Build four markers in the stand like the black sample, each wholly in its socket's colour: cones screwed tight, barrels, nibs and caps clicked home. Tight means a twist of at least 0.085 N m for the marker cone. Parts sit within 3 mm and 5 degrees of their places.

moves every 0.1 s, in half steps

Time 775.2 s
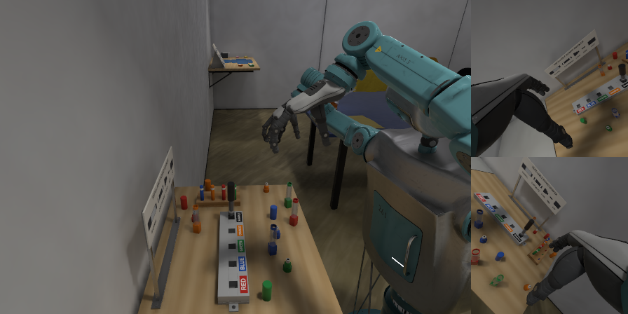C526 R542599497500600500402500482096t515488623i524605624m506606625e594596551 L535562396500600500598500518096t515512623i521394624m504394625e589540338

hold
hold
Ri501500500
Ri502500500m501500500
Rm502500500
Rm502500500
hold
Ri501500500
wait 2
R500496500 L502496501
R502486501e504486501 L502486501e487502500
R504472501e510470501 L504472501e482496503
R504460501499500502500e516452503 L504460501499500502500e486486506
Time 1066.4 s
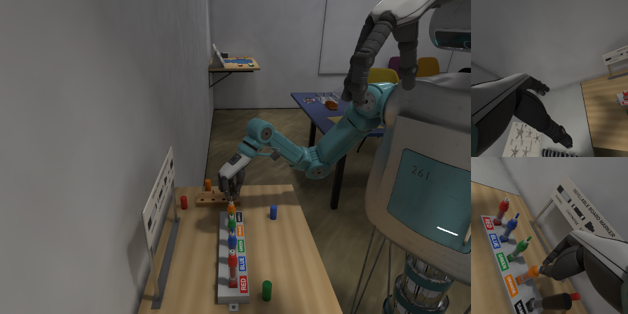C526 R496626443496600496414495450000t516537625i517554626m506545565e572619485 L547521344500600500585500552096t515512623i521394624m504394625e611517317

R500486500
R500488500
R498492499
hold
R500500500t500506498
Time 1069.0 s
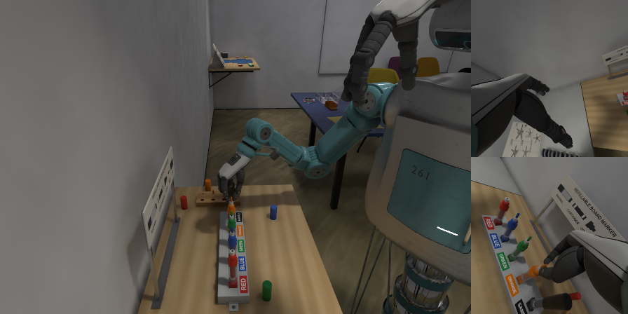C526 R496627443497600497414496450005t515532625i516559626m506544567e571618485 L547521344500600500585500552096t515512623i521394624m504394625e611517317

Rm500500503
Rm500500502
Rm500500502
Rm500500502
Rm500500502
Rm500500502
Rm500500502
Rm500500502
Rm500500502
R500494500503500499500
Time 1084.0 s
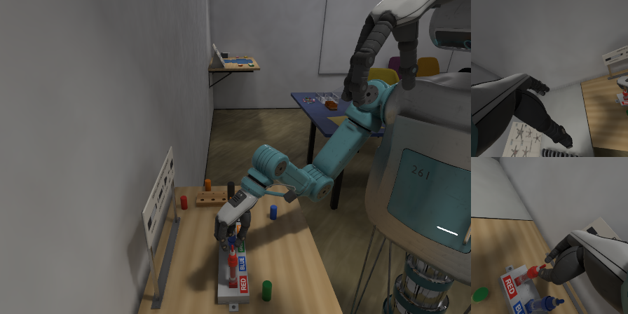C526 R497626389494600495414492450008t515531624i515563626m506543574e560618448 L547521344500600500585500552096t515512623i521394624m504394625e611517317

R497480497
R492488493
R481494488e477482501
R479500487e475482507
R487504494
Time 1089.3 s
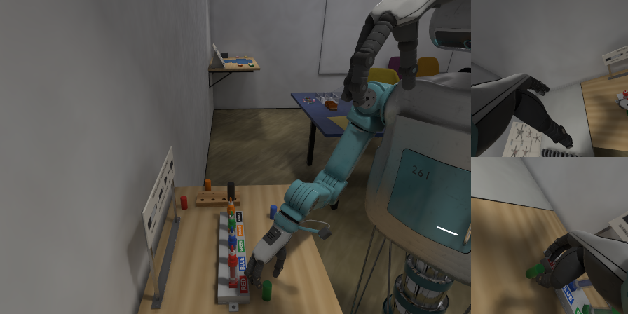C526 R519649384500600500413500450039t515521624i523574625m506573625e576626455 L547521344500600500585500552096t515512623i521394624m504394625e611517317

Rt501505500i500497500m500498500
Rt500499500i500499500m500500501
Rt500498500m500501500
Rt500497500m500501500
hold
R500508500t500505500i500495500m500495500
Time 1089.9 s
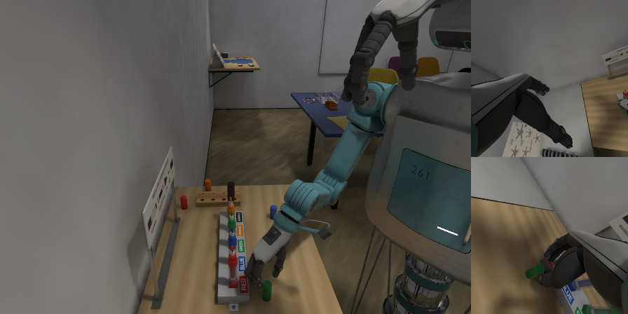C526 R519649384499600500413499450038t515520624i523573625m506573625e575626455 L547521344500600500585500552096t515512623i521394624m504394625e611517317

R500524500t500505500
R500534500m500495500
R500532500t500504500i500495500m500495500
R500524500t500504500i500495500m500495500
Rm500495500
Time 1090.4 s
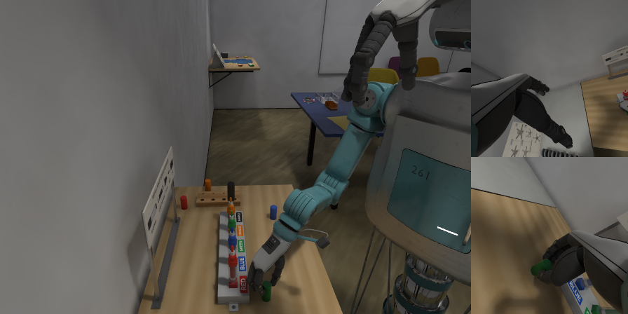C526 R519656384500600500413500450023t515527624i523565625m506565625e577627457 L547521344500600500585500552096t515512623i521394624m504394625e611517317

Rt500504500i500495500m500495500
Rt500499500i500497500m500495500
Rt500499500i501500500m500495500
Rt500504499i500499499m500499499
Rt501510498i500497499m500499499
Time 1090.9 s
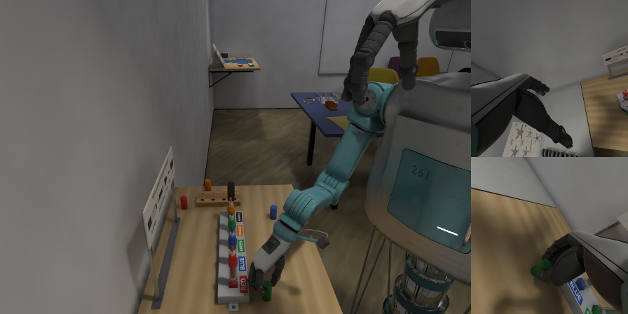C526 R519656384500600500413500450020t515527624i524563625m506561626e578627457 L547521344500600500585500552096t515512623i521394624m504394625e611517317

R500492500t500509498m500500499
R500476500t500507499m500498499
R499456502500498500500i499496499m500497499
R499436504t500508498i499495499m500496498
R491422516501496498500
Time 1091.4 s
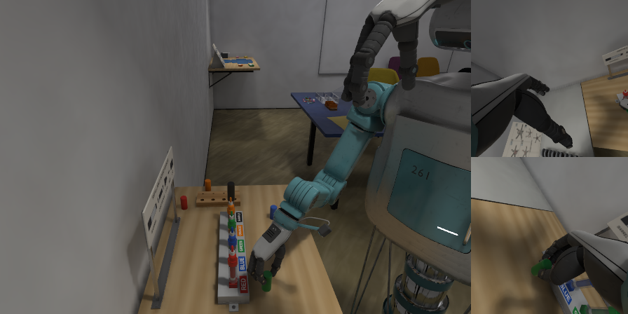C526 R519645385500600500414500449018t515529624i524563625m506562625e575626455 L547521344500600500585500552096t515512623i521394624m504394625e611517317

R479414533501494498500t501509498i499495499m500495498
R469416553500492500500t501510497i499494498
R463422566500490500500t501511497m500494498
R459428571500490500500t501512497
R456434574500492500500i499494498
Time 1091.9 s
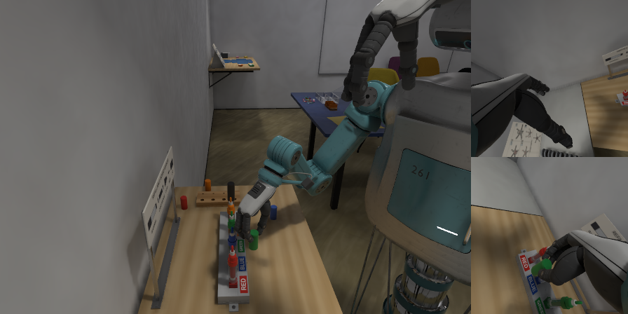C526 R511626399500600500418500443018t515529624i524562625m507561625e564620461 L547521344500600500585500552096t515512623i521394624m504394625e611517317

R455440578501492498500
R454444582501490498500
R454454580502492501500
R458466575502494501500
R467484559500494500500
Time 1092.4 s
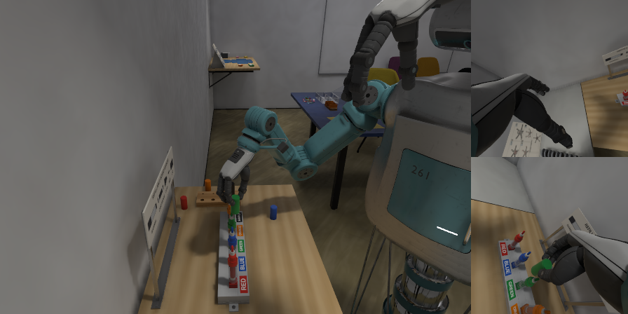C526 R499612421500600500423500437018t515529624i524562625m507561625e555613472 L547521344500600500585500552096t515512623i521394624m504394625e611517317

R479504535500496500500
R491516516
hold
hold
R500500500
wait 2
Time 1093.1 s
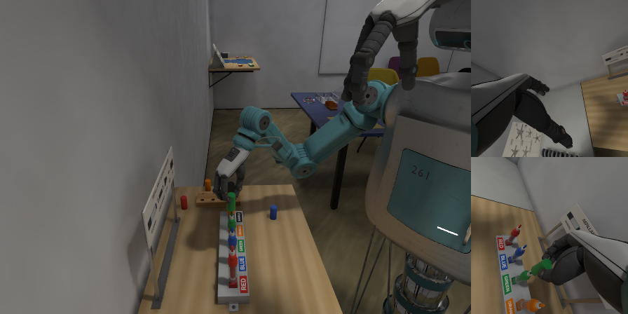C526 R497614424500600500423500436018t515529624i524562625m507561625e555612475 L547521344500600500585500552096t515512623i521394624m504394625e611517317

R499504502496500499500
R499510504493500496500
R499518504
R499524502
R503530499
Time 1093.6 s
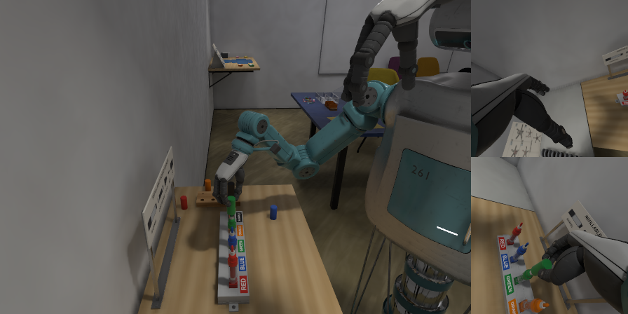C526 R497618425502600497423500436018t515529624i524562625m507561625e558614476 L547521344500600500585500552096t515512623i521394624m504394625e611517317

R503534499
R500532500
R500528500
R500522500
R500516500
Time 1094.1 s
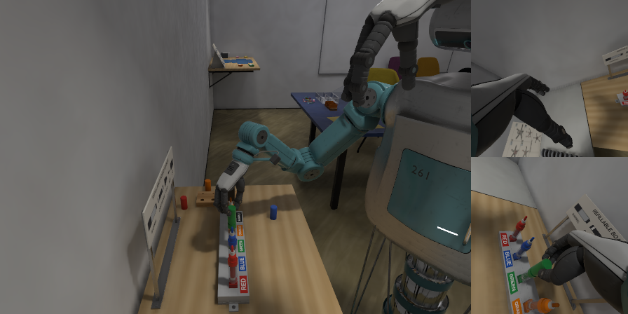C526 R497625425502600497423500436018t515529624i524562625m507561625e562616477 L547522344500600500585500552096t515512623i521394624m504394625e611517317

hold
hold
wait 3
R500500500t501506498i499497499m500497499
R500502500t500501500i500499500m500499500
Rt500499500i500501500m500501500
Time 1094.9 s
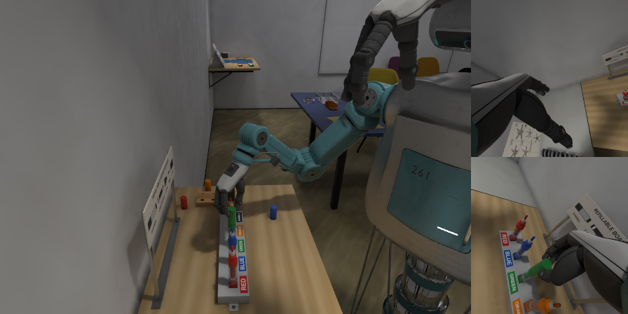C526 R497626425502600497423499436019t516528624i524563625m507562625e562617477 L547521344500600500585500552096t515512623i521394624m504394625e611517317

R500498500t500499500i500502500m500502500
R499488497503500503500t500498500i500503500m500503500
R497478495505500504500t500497500i500503500m500503500
R495476494t500494500i500506500m500508500
R494480494502500501500t500496500
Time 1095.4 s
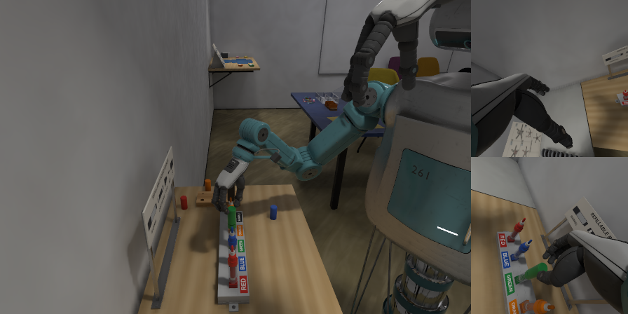C526 R496622424500600499423500436030t515524624i524568625m507568625e560615476 L547521344500600500585500552096t515512623i521394624m504394625e611517317

R487486488t500498500m500505500
R482494484
R484500485
R487504490
R493512496
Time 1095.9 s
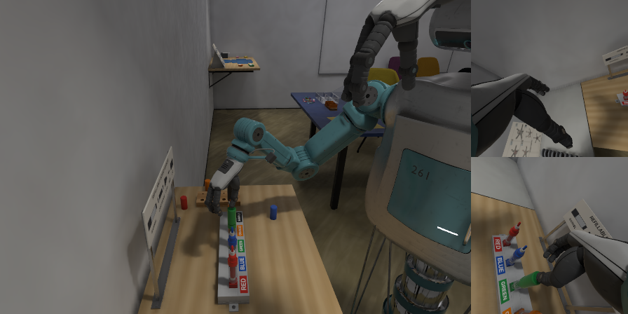C526 R492621421500600500423500436033t515523624i524570625m507571625e556613473 L547522344500600500585500552096t515512623i521394624m504394625e611517317

R500518500
R504524501
R503532503t499500500
R501536503
R501538503t498498501
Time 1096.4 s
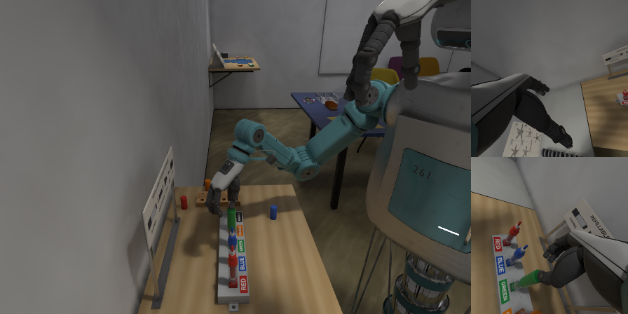C526 R493622421500600499423499436030t516526623i524570625m507571625e557614473 L548521344500600500585500552096t515512623i521394624m504394625e611517317

R501538503t498496502
R501536503t498495502
R499526502t498494502
R498516499t498493502
R498506499t498493502
R498498499
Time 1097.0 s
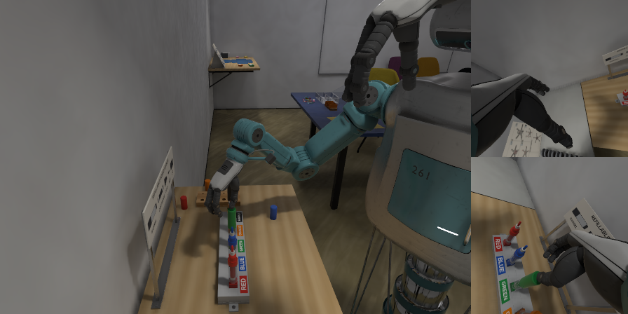C526 R492621421501600500423501436034t515522625i524570625m507571625e556613473 L548522344500600500585500552096t515512623i521394624m504394625e611517317

R500494500
R500492500
Rt501502499
Rt501503499
R500500500t501503499
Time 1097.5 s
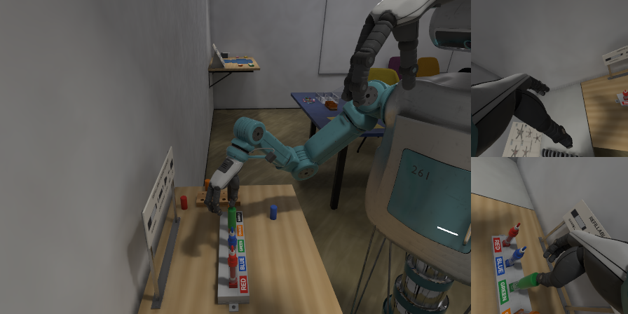C526 R492620420500600500423500436034t515522625i524570625m507571625e556613473 L547521344500600500585500552096t515512623i521394624m504394625e611517317

hold
hold
R500502500t500498500i500503500m499502500
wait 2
R500496500m500501500
R503484503500498500500
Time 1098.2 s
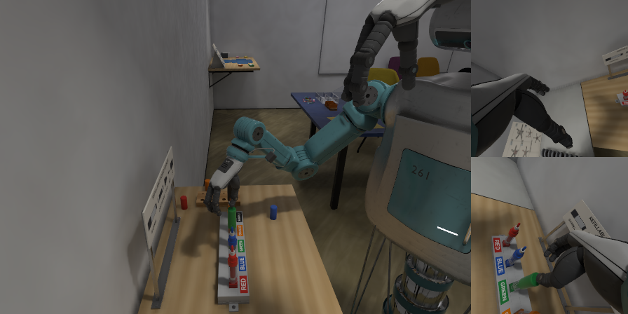C526 R492620421500600500424500436038t515521624i524573625m506573625e556613473 L547521344500600500585500552096t515512623i521394624m504394625e611517317

R508472509500496500500
R520476523500492500500
R534488540500488500500
R549504557501484498500
R560514569501482498500e556518555
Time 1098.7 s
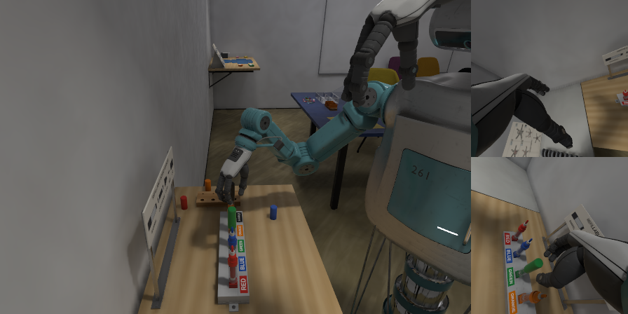C526 R501617430500600500431500428038t515521624i524573625m506573625e559613480 L547521344500600500585500552096t515512623i521394624m504394625e611517317

R563524574500480500500e569520555
R563532574500480500500e578518553
R563536572503480499500e581514548
R562540572503480499500
R560544571501480498500
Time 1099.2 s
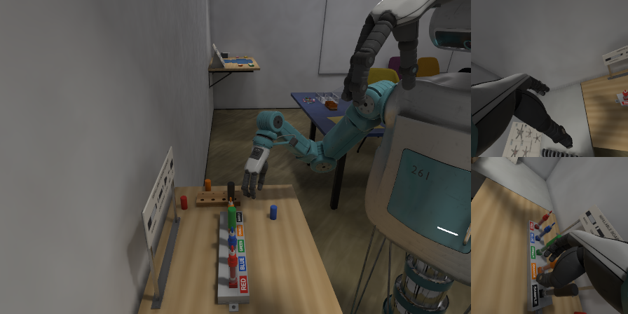C526 R517625450500600500445500417038t515521624i524573625m506573625e579617493 L547521344500600500585500552096t515512623i521394624m504394625e611517317

R558550568501480498500
R557554566500480500500
R554558561500480500500
R548564555501482498500e568500504
R538566545503482499500
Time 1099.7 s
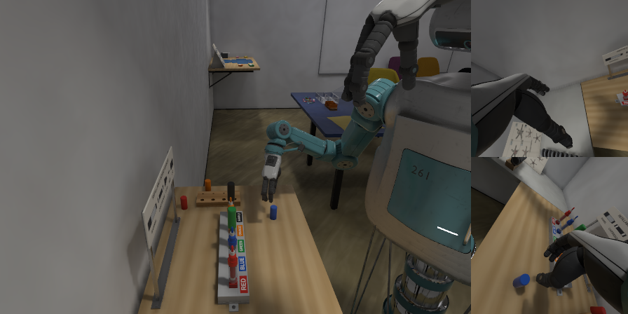C526 R531641466500600499460499408038t515521624i524573625m506573625e602618499 L548521344500600500585500552096t515512623i521394624m504394625e611517317

R525558529503486499500
R512546514502490501500
R505526506
R502508501500498500500
R500500500
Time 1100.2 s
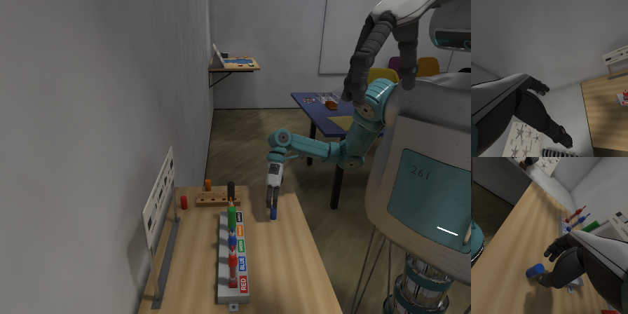C526 R534649469500600500466500406038t515521624i524573625m506573625e607617499 L547521344500600500585500552096t515512623i521394624m504394625e611517317

hold
hold
hold
R498516499t500506500i500495500m500495500
R498532499
R498536499i500495500m500495500
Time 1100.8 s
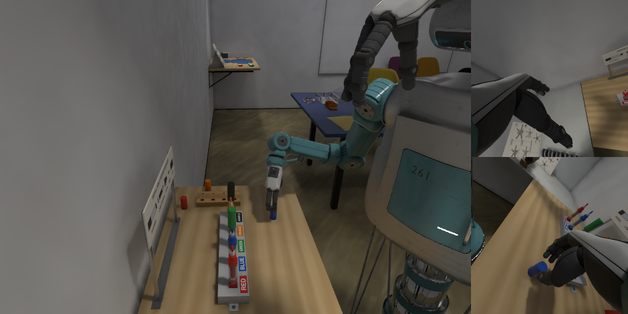C526 R534653469500600500466500406029t515525624i524569625m506569625e607618498 L547521344500600500585500552096t515512623i521394624m504394625e611517317

R501530498t500505500i500495500m500495500
Rt500504500i500495500m500495500
R500506500t500504500i500495500m500495500
Rt500504500i500495500m500495500
R500500500t500499500i499500500m500495500
